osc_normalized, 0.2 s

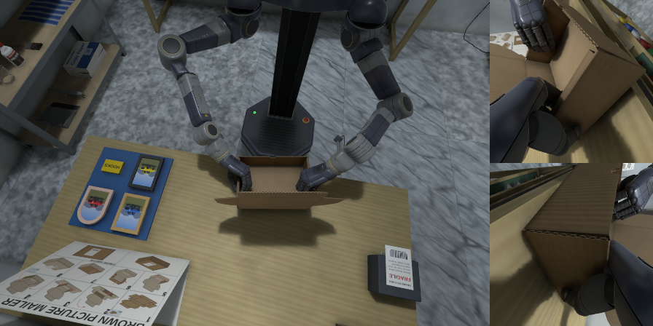R 663 -118 827, 72 8 -69, -12 99 0, 5, tips 15 39 123, 21 58 125, 4 59 124, -13 60 121, -28 59 110. L 624 130 838, 42 7 -90, -16 99 0, 4, tips 15 -38 122, 21 -57 124, 5 -57 123, -12 -58 121, -28 -58 109. Base. Camera 898 -29 1668, -38 -9 -92, -19 98 -2

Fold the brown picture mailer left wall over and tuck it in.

[0.000, 0.000, 0.000, 0.000, 0.000, 0.000, 1.00, 0.000, 0.000, 0.000, 0.000, 0.000, 0.000, 0.000, 0.000, 0.000, 0.000, 0.000, 0.000, 0.000, 0.000, 0.000, 0.003, -0.010, -0.014, 0.000, 0.000, 0.000, 1.00, -0.019, 0.075, 0.028, 0.000, -0.053, 0.017, -0.001, -0.021, 0.007, 0.000, -0.008, -0.002, 0.000, 0.000, 0.000, 0.000, 0.000, 0.000]
